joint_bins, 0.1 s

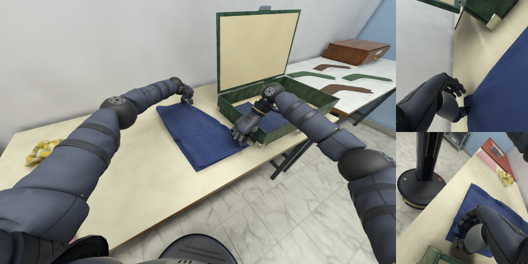R joints 74 27 -66 72 101 -97 -82, 553 -124 35, 8 -11 -99, -58 80 -14, 30, tips 15 24 124, 21 70 125, 4 69 125, -13 69 122, -27 72 109. L joints 88 15 -105 32 84 -31 -14, 838 218 34, 34 34 -88, -83 55 -11, 29, tips 15 -25 124, 21 -69 125, 4 -69 126, -12 -69 122, -27 -71 109. Torso joints 569. Base. Head 10 45. Camera 130 14 482, 70 12 -71, 17 -99 0

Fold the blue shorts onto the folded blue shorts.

130 129 130 130 129 127 134 97 128 128 128 128 128 128 128 128 128 128 128 128 128 128 128 130 129 129 129 128 126 128 92 128 128 128 128 130 128 128 128 128 128 128 128 128 128 128 128 128 128 128 128 128
